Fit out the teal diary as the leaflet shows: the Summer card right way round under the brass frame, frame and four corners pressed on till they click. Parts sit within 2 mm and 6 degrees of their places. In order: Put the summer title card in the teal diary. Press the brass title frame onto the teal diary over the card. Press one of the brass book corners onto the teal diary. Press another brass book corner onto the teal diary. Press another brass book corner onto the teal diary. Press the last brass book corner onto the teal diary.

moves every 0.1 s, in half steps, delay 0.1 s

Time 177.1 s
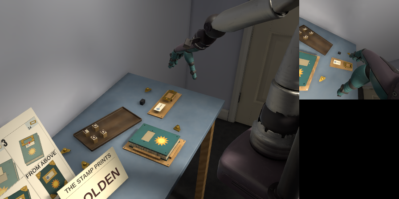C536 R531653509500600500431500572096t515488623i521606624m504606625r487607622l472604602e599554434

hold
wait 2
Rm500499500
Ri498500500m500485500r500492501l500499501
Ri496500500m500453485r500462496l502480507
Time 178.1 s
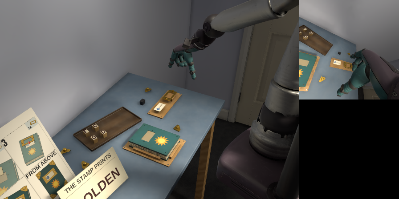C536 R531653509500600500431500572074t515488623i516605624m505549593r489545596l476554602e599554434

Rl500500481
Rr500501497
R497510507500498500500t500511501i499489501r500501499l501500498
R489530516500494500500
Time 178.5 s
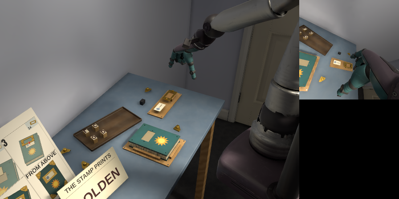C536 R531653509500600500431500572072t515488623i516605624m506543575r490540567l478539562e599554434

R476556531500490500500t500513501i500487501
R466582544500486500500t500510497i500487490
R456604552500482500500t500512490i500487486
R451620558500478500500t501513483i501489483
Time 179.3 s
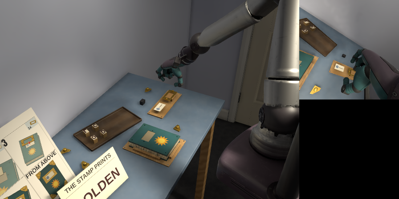C536 R519679523500600499420501560030t516515608i516578609m506543575r490541567l479539560e595567472

R457616556501480502500t500502499i500499499m500500499
R463604548501484502500t501507498i501492498m500500498r500500498l500500498
R472590535501488502500t500499499i499502501m500500501r500500501l501500500
R481576523503492501500r500500501l500500501
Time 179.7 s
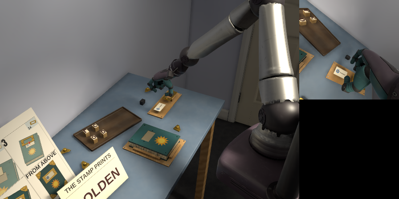C536 R512698533500600499414501551024t516520607i517573607m506543573r490540565l479539559e590583491

R488556512l500500501
R496532505
hold
hold
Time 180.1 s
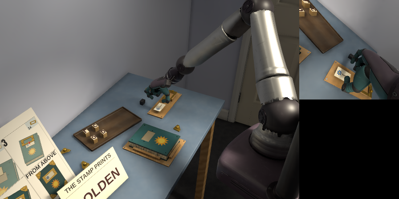C536 R509709536500600500412500547026t516519606i516575608m506543574r490540566l478539560e586591497

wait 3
R502498499
R503496498
hold
hold
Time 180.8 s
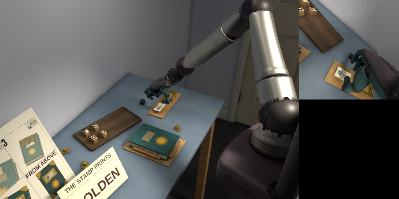C536 R509709536500600500412500547026t516519606i516576608m506543574r490540566l478539560e586591497

R502498499
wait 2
R508518498
R514536496
R514546496
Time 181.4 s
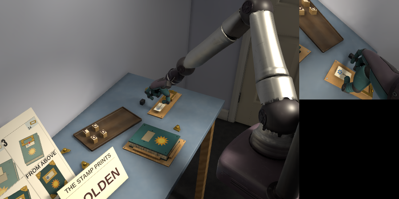C536 R509710536500600500412500548026t516519606i516576608m506543574r490540566l478539560e586592497

R511544498
R506530499
hold
hold
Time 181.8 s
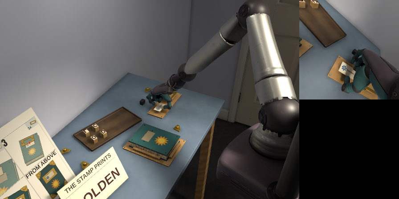C536 R511717536500600500412500548026t516519606i516576608m506543574r490540566l478539560e585595499

hold
hold
Rt501504500i501495500
hold
Ri501495500
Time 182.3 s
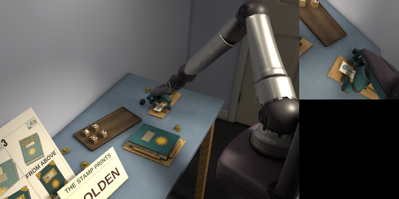C536 R511717536500600500412500548025t516519606i516575608m506543574r490540566l478539560e585596500

Rt500502500i500495500
Ri500495500
Rt500501500i500495500
Rt500503500i500495500
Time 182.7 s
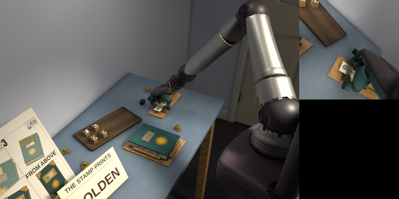C536 R511717536500600500412500547017t517523606i517567608m506543574r490540566l478539560e585596500

Rt501504500i501495500
Rt500502499i500498499r500500499
Rt500504498i501496497m500500498r500500498l501500498
Rt500506497i501494496m500500497r500500497l501500497
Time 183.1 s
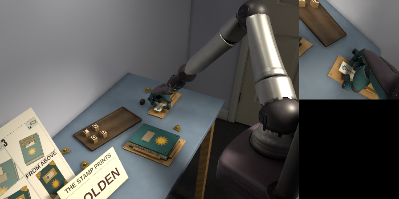C536 R511717536500600500412500547016t517524607i517566608m506543574r490540566l478539560e585596500

Rm500500497r500500497
Rt500505498m500500497r500500497l501500497
R499496498m500500497r500500497
R499494498m500500497r500500497l501501498
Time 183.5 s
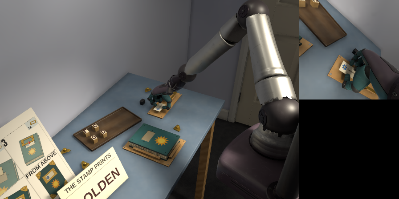C536 R511717536500600500412500547016t517525607i517567608m506544571r490540563l479539557e585596500

R499490498m500500497r500500497l500500498
R502486499
R502472499m500500497r500501497l500500498
R501456495
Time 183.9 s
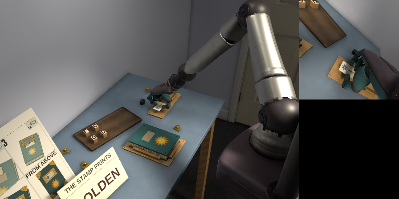C536 R511716536500600500412500547016t517525607i517567608m506544567r490540559l479539554e585595499

R496438474501500502500m500500497l500501498
R489430446504500502500
R477444404505498504500m500501498r500501499l500501499
R470462373508498505500
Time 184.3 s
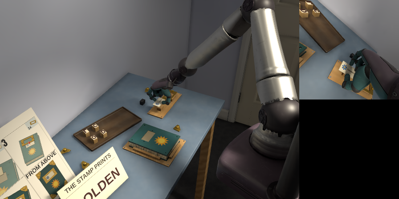C536 R510707531499600501412499547016t517525607i517567608m506544564r490541557l479540552e586588495

R467482352510500505500
R466490346510500505500m500501499r499501499l500501499
R468494349510500505500
R471496359510500505500
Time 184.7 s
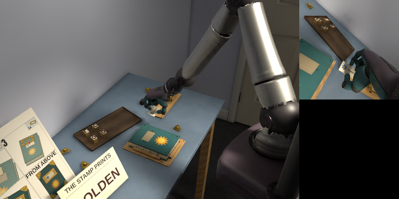C536 R504704508496600506412494547016t517525607i517567608m506545563r490542556l478541551e569576479

R475502377510500505500
R479510396509502504500
R487522424
R492530449504500502500
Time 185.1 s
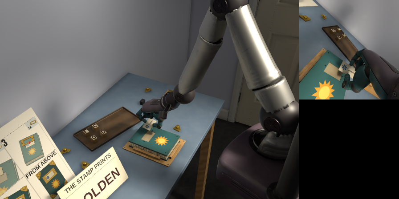C536 R500704489493599511412489547017t517525607i517567608m506545562r490542556l478542551e555572463

R498526473503500501500
hold
R501506495
hold
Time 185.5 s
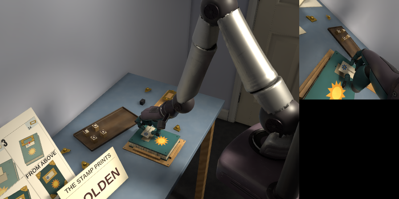C536 R499708485493599513412488546017t517525607i517567608m506545562r490542556l478542551e548575460

hold
hold
R501508502502498496500
R501516502505498490500
R500520500
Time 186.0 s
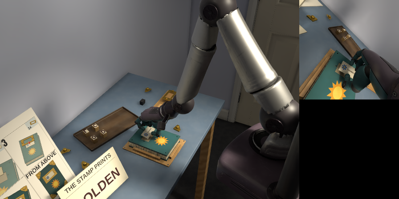C536 R499709484493599513412488546017t517525607i517567608m506545562r490542556l478542551e547575460

R499518498
R502512496
R504506495t498505497r500501500
R505502492499500498500
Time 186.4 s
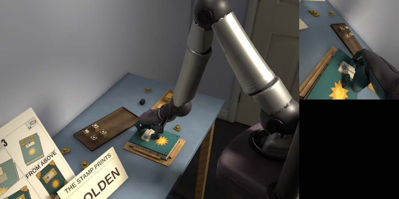C536 R499712484497599515411491545017t517525607i517567608m506545562r490542556l478542551e544577458

R505500492498500497500
R502502496493500492500
R500502500487502489500
R501504502482502490500
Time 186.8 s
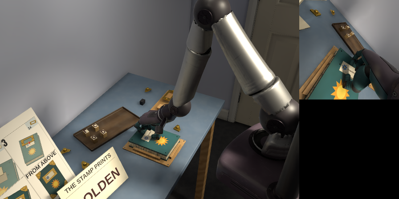C536 R499713483500599513411494546016t516525607i517567608m506545562r490543556l478542551e543577458

R501502502483500491500
R501502502487500494500
hold
hold
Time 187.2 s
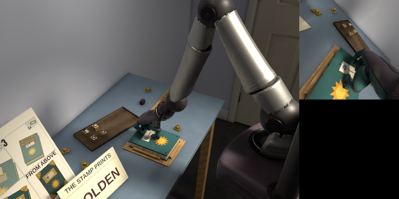C536 R499713483505600505411502546016t516525607i517567608m506545562r490543556l478542551e546577460

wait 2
Rt500504498i501494499
Rt500501500i500498500
Rt500499500i500501500
Rt499496500i499504500
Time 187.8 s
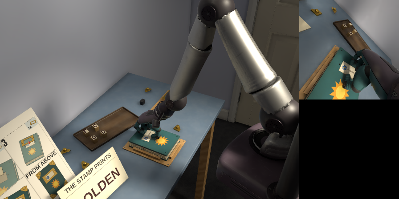C536 R499713483505600504411503546017t516525607i517567608m506545562r490543556l478542551e546577461

hold
Rt500498500
R504500502499500503500
R507500512497502507500
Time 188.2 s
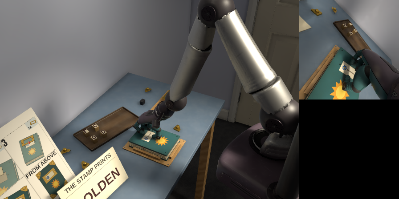C536 R499713483505600504411503546021t515521607i517569607m506545562r490543556l478542551e546577461

R511498522493502511500
R509498523i500502501
R504498519494502506500
R497498511
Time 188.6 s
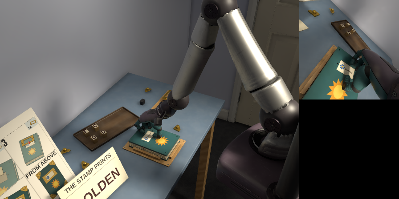C536 R500713486501600501412501547021t516522607i517571607m506545562r490543556l478542551e550577467

R494498506
R496492505
R501486506
R513476513m500499502r500499502l500499501
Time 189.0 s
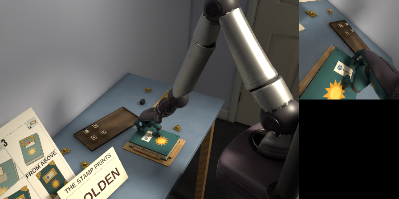C536 R499713487500600500412500547022t516522607i517572608m506545562r490543556l478542551e551578469

R522470522m500498506r500498503l500499504
R529468529m500498507r500497505l500499503
R533470532m500499507r500499506l501499505
R527478530m500500506r500500504
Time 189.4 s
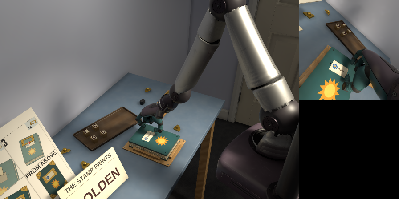C536 R501709490500600500412500548021t516522607i517572608m506543568r490541559l478540554e556575469

R522486524r500501504l500500503
R515492517r500500502l500500502
R508494509m500500501r500500502
Rl501500501
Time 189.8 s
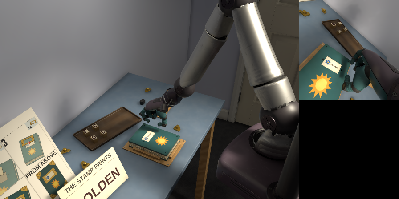C536 R505706494500600500412500547021t516522607i517572608m506543573r490541564l478540557e562573471

Rt501501500r500499501l501500501
hold
hold
R507488519t498491502i498509502l500499501
R514478543t498491502
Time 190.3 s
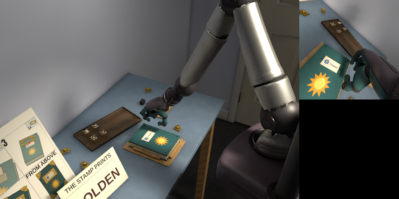C536 R505706495500600500412500547020t517522607i517572608m506543574r490540566l479540559e563573472

R525476581
R535482612t500497501i500502501
R543490638
R548496653
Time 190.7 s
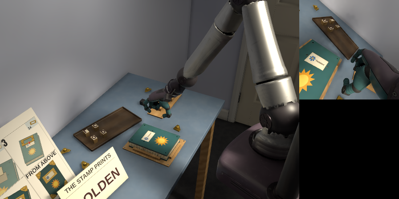C536 R508703507500600500412501547033t515513609i515581610m506543574r490540566l478539560e571574477

R550498661
R551498663
R552498660501502502500
R549500652
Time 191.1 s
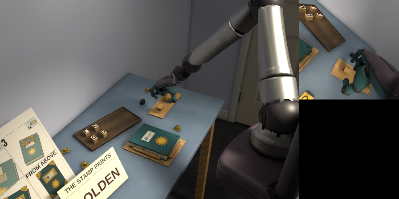C536 R515703533501600499412501547034t515513610i516580611m506543574r490540566l478539560e590584492

R545506637
R537516616
R526530582
R516540551
